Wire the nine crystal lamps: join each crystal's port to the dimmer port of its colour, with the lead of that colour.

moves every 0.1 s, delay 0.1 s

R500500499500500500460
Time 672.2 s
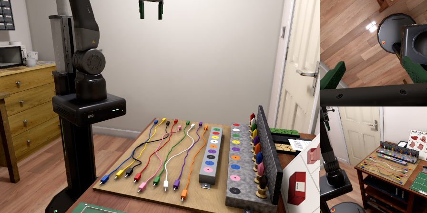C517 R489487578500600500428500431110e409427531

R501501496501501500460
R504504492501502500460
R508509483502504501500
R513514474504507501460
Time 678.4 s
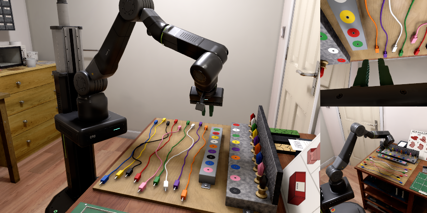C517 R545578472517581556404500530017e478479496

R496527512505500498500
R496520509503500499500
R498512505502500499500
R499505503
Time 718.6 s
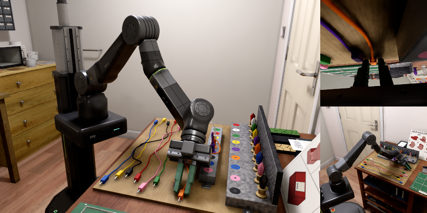C517 R514597380475564428594501467017e483500475

hold
R499500501500500500483
hold
hold
hold
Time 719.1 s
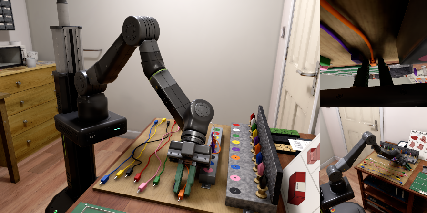C517 R514597380475564428594500467017e483500475

hold
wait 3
R501494503
R504487505502501498500
R507478508506503495500
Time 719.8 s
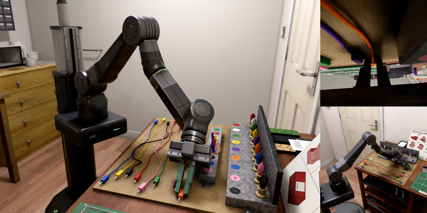C517 R514597381475564428594501467011e483500475

R510471512510505492500
R512467517512505490500
R513468521514506489500
R512471524514506489500
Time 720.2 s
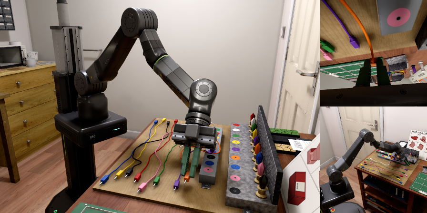C517 R518585386478575438592495461011e481492481

R512474528514506489500
R510478531515506488500
R509481533515506488500
R508484533515506489500
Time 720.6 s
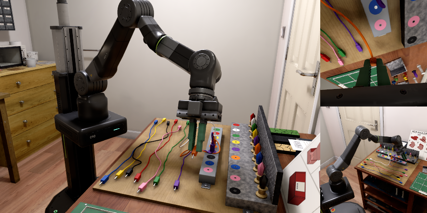C517 R524574397488590457587489452011e477484487

R507486534515506489500
R507487533514507489500
R509487533514507489500
R514489530515506489500
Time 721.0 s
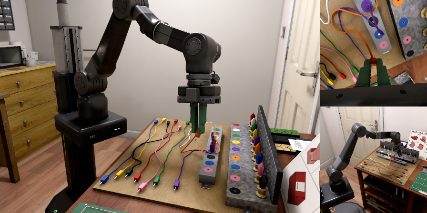C517 R528568412501598478579486441011e472478491

R520491525515506488500
R526493516514506488500
R532495508514506489500
R534499500515506489500
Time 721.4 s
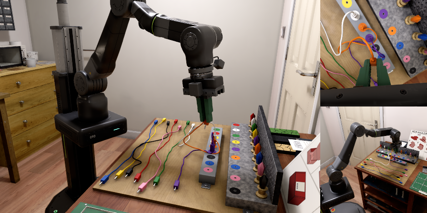C517 R536564422517598498571486431011e471477492

R535501494515506488500
R533504491514506488500
R530510491514507488500
R520521493514507488500
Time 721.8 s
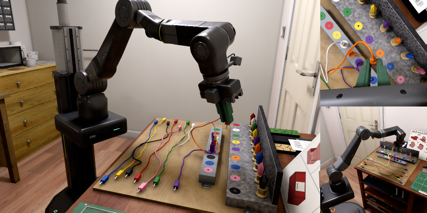C517 R552564421534592517563491423011e477487482

R509531495514506488500
R501534497512505489500
R498533498510505492500
R498526499506503496500
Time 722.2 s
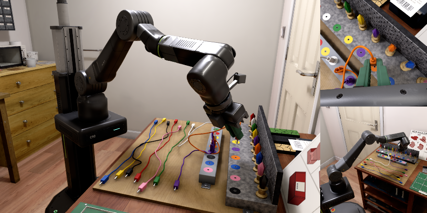C517 R558576418551580531555498416011e478497473

R499518500
R499508501
R499502501499500500500
hold
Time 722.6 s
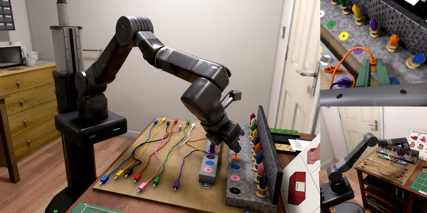C517 R557585418555576534552501415011e478501469

hold
hold
hold
hold
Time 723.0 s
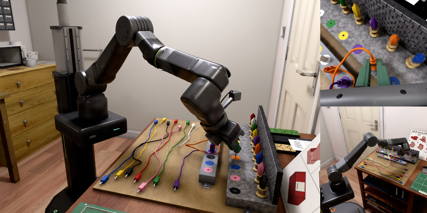C517 R557585418555576534552500415011e478501469

hold
hold
hold
hold
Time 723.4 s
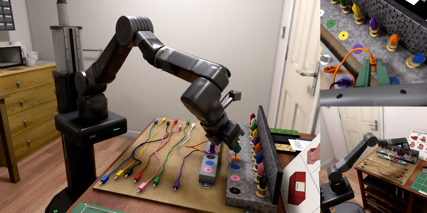C517 R557585418555576534552500415011e478501469

hold
R500500501
R500501501500500499500
R500503501
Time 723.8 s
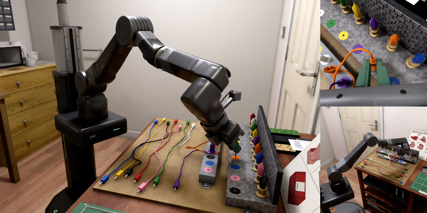C517 R557585418555576534552500415011e478501469

R499504501
R500506501
R500506501
R500504501
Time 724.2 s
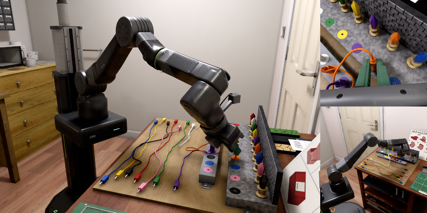C517 R557587418556576534552500415011e478501469

hold
hold
R499504501
R499507501500500501500
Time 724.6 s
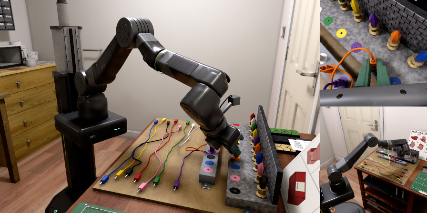C517 R557588418556576534552500415011e478502469

R499508501
R499508501499500502500
R499509501
R499511501499500502500
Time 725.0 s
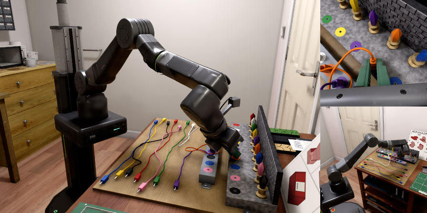C517 R558590418555576533552499415011e479503468

hold
hold
R499506501500500502500
R500501501501500501500
R500500501
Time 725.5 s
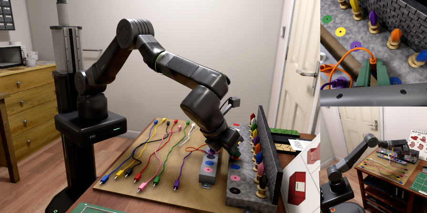C517 R558590418555576534552500415011e479503468

R499500501500500500500
hold
hold
R499500501500500500510
R499500501500500500506
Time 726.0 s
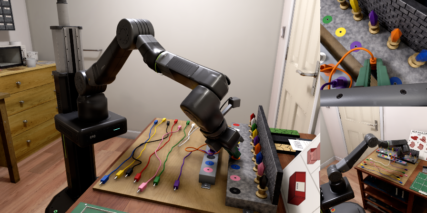C517 R557590418556576534553500415011e479503468

hold
hold
hold
R500499501
hold
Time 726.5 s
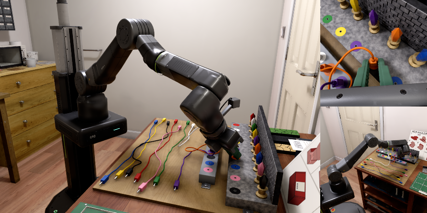C517 R557590418555576534553500415017e479503468

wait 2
R498493500
R497486499499500501500
R495479498496499503500
R494475498492497506500
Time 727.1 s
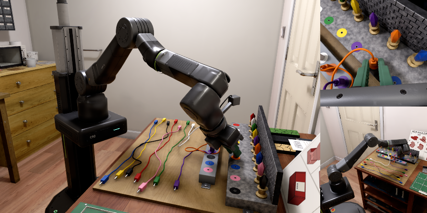C517 R557587417555576534552500415017e478501469

R494473498488495509500
R493474497486494510500
R490477496486493511500
R487478495486493511500
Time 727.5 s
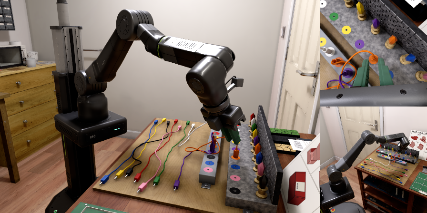C517 R554576416543587524558493419017e478495475

R484481494486494511500
R481485494486494511500
R477491494485494511500
R476495494485494511500
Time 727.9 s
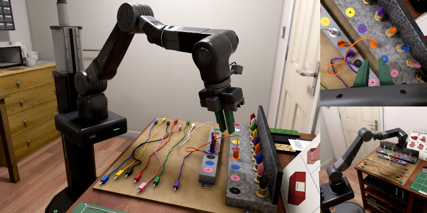C517 R548568413526596508568488427017e478489481

R476499494486494511500
R475503493486494512500
R476506493485493512500
R477507494485493511500
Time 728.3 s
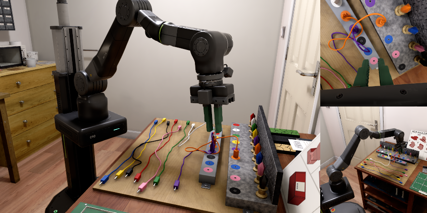C517 R537568410510599489576485437017e476484487

R477509493486494511500
R477511493486494511500
R479513493485494511500
R480513493485494511500
